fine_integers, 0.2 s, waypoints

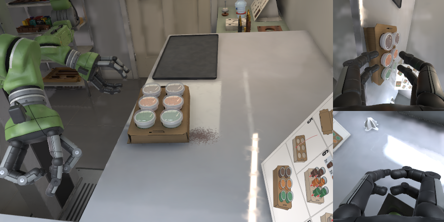R 410 -529 181, 35 -61 -71, -87 -50 0, 0, tips 0 0 147, 18 11 108, -18 11 108, -18 -11 108. L 367 -23 119, 86 7 -51, 50 5 86, 45, tips 19 31 147, 18 -30 146, -18 -30 147, -18 30 147. Base. Camera 702 -804 545, -19 80 -56, 98 17 -9
41021,-52857,18067,22493,-12987,9309,0,43,-5,14655,1842,1116,10841,-1842,1116,10817,-1842,-1127,10826,36721,-2347,11922,15280,16655,9514,4474,1859,3073,14691,1842,-3001,14631,-1842,-2997,14663,-1842,3017,14666,0,0,0

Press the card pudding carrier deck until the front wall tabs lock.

41045,-52847,18059,22494,-12996,9322,0,49,-9,14658,1842,1143,10863,-1842,1126,10841,-1842,-1136,10820,36707,-632,16404,15232,16656,9600,6912,1859,4327,14689,1842,-4250,14628,-1842,-4254,14660,-1842,4276,14663,5,-3,1
